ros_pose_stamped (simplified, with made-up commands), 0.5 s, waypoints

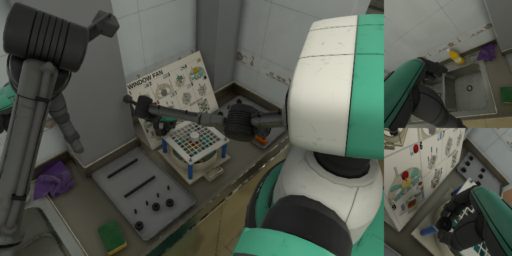R 567 -325 909, 2 1 -100, -15 -99 -1, 20, tips 14 28 124, 24 62 125, 6 63 125, -10 43 56, -22 42 51. L 423 172 1387, 0 0 -100, -100 0 0, 96, tips 15 12 123, 21 -106 124, 4 -106 125, -13 -107 122, -28 -104 102. Base. Camera 59 356 1719, 35 -64 -69, -87 -49 1
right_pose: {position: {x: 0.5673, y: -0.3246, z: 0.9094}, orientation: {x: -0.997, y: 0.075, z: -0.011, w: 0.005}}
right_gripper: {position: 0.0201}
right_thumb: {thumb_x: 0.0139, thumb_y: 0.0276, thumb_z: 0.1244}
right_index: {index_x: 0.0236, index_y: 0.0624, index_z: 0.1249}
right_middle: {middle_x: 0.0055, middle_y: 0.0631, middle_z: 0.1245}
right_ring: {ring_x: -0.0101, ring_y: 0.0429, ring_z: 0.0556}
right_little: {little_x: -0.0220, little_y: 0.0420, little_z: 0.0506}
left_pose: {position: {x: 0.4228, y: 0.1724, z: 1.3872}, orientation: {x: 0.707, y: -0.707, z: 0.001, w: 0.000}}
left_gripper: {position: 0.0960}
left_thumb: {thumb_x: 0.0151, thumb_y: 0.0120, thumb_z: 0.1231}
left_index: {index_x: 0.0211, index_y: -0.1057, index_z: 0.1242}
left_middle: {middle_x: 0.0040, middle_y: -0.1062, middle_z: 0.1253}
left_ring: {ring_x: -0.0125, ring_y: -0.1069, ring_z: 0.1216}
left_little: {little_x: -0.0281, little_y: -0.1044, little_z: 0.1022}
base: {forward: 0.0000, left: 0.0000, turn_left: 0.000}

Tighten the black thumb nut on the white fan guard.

right_pose: {position: {x: 0.5678, y: -0.3248, z: 0.9082}, orientation: {x: -0.998, y: 0.058, z: -0.006, w: 0.007}}
right_gripper: {position: 0.0245}
right_thumb: {thumb_x: 0.0133, thumb_y: 0.0262, thumb_z: 0.1244}
right_index: {index_x: 0.0235, index_y: 0.0655, index_z: 0.1250}
right_middle: {middle_x: 0.0054, middle_y: 0.0661, middle_z: 0.1248}
right_ring: {ring_x: -0.0101, ring_y: 0.0421, ring_z: 0.0556}
right_little: {little_x: -0.0214, little_y: 0.0415, little_z: 0.0510}
left_pose: {position: {x: 0.4238, y: 0.1724, z: 1.3870}, orientation: {x: 0.707, y: -0.707, z: 0.000, w: 0.001}}
